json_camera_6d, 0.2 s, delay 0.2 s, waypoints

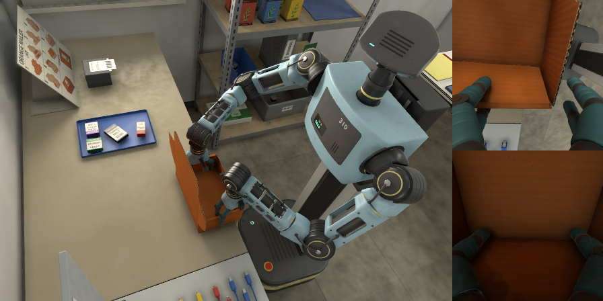R -121 74 1240, -13 58 80, -89 28 -35, 103, tips 19 -57 129, 19 63 128, -19 53 131, -19 -53 131. L 27 210 1086, -2 60 80, 87 -38 30, 100, tips 19 60 131, 19 -56 132, -19 -60 131, -19 60 131. Base. Camera 1794, 13 -61 -78
{"right": {"position": [-0.121, 0.074, 1.240], "rotation": [0.430, 0.762, -0.484, -0.893, 0.282, -0.350], "gripper": 0.103, "thumb": [0.019, -0.057, 0.129], "index": [0.019, 0.063, 0.128], "middle": [-0.019, 0.053, 0.131], "ring": [-0.019, -0.053, 0.131]}, "left": {"position": [0.027, 0.210, 1.086], "rotation": [-0.484, -0.706, 0.517, 0.875, -0.379, 0.302], "gripper": 0.100, "thumb": [0.019, 0.060, 0.131], "index": [0.019, -0.056, 0.132], "middle": [-0.019, -0.060, 0.131], "ring": [-0.019, 0.060, 0.131]}, "base": [0.000, 0.000, 0.000]}

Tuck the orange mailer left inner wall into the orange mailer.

{"right": {"position": [-0.121, 0.081, 1.251], "rotation": [0.414, 0.777, -0.474, -0.898, 0.263, -0.353], "gripper": 0.090, "thumb": [0.019, -0.053, 0.131], "index": [0.019, 0.055, 0.131], "middle": [-0.019, 0.053, 0.131], "ring": [-0.019, -0.052, 0.132]}, "left": {"position": [-0.001, 0.203, 1.069], "rotation": [-0.656, -0.621, 0.429, 0.749, -0.603, 0.274], "gripper": 0.108, "thumb": [0.019, 0.060, 0.131], "index": [0.019, -0.064, 0.130], "middle": [-0.019, -0.060, 0.131], "ring": [-0.019, 0.061, 0.131]}, "base": [0.000, 0.001, 0.000]}
